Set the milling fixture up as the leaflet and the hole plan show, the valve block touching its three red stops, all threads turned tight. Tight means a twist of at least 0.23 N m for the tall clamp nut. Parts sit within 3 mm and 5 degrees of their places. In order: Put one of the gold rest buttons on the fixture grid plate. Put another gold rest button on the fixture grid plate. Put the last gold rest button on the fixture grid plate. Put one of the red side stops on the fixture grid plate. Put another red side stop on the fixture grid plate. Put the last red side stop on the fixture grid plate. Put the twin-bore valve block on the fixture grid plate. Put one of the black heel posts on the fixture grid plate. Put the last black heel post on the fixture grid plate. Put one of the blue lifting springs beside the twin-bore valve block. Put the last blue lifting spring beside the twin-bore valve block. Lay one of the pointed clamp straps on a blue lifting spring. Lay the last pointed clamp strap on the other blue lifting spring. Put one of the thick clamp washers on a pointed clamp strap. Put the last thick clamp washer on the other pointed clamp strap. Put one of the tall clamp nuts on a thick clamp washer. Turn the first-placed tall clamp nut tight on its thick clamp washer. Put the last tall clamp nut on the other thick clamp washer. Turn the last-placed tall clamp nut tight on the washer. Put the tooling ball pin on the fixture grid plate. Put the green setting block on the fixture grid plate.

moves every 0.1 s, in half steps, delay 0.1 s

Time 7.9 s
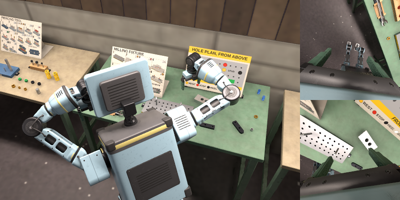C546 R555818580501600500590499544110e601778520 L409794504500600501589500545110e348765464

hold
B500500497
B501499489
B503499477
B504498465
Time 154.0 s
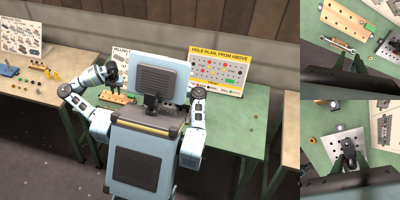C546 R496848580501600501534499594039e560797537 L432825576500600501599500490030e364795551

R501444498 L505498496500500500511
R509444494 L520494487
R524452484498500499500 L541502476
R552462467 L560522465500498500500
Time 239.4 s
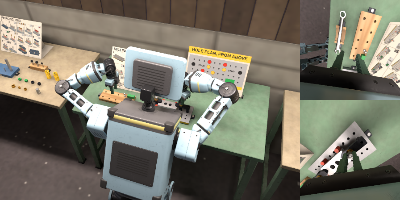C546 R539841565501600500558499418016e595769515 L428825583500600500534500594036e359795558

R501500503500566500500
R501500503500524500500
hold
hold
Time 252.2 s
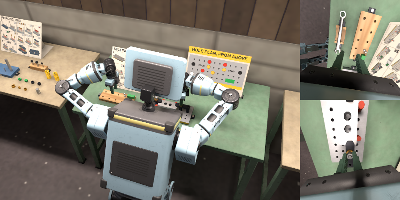C546 R539842565501600500522500598016e600784518 L428825583500600500534500594036e359795558

R499500502500612500500
R499500502500612500500
R499500502500614500500e494484498
R499500502500612500500
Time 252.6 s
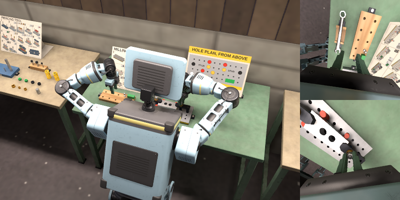C546 R539842565501600500587499549016e600780517 L428825583500600500534500594036e359795558

R501500503500612500500e496480495
R501500503500612500500
R501500503500614500500e493478496
R501500503500614500500
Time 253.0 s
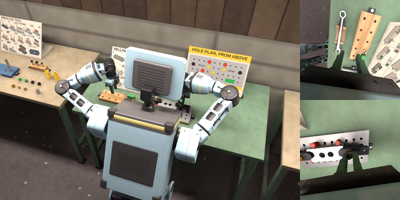C546 R539842565501600500595499468016e599777517 L428825583500600500534500594036e359795558

R501500503500614500500e490476496
R501500503500614500500
R501500503500606500500
R501500503500566500500
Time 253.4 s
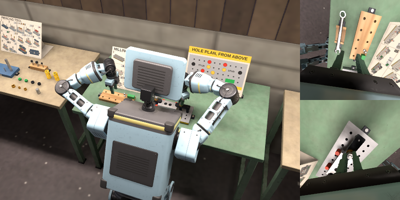C546 R539842565501600500539500408016e597772516 L428825583500600500534500594036e359795558

R502500501500524500500
hold
hold
R502500501500454500511e502504501
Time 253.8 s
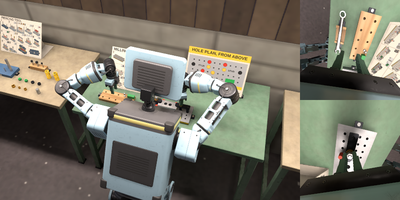C546 R539842565501600500510500401016e596771516 L428825583500600500534500594036e359795558

R502500501500406500500
R502500501500388500500e508518503
R500502500500388500500
R500500500500386500500
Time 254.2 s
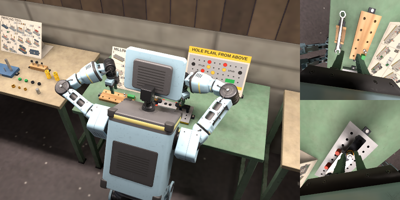C546 R539842565501600500560500420027e597773516 L428825583500600500534500594036e359795558

R500500500500386500500e508520503
R500500500500388500500
R500500500500388500500e505516503
R500500500500388500500
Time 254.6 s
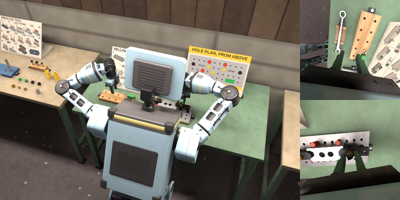C546 R539842565501600500600499491027e599778517 L428825583500600500534500594036e359795558

R500500500500386500500e502514504
R500502500500386500500
R500500500500388500500
R500500500500388500500e503514502
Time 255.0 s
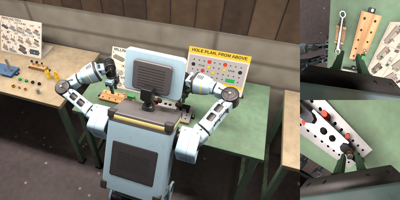C546 R539842565501600500573500568027e600781517 L428825583500600500534500594036e359795558

R500500500500386500500
R500500500501386498500e503514502
R500500500502388501500
R500500500500388500500e501510503
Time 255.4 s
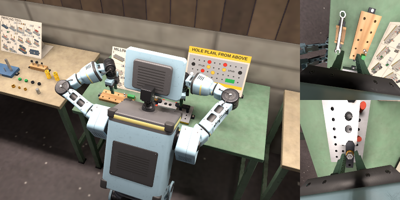C546 R539842565501600500498500600027e600785518 L428825583500600500534500594036e359795558

R500502500500388500500
R500500500500386500500e501512503
R500500500500394500500
R500498500502434501500
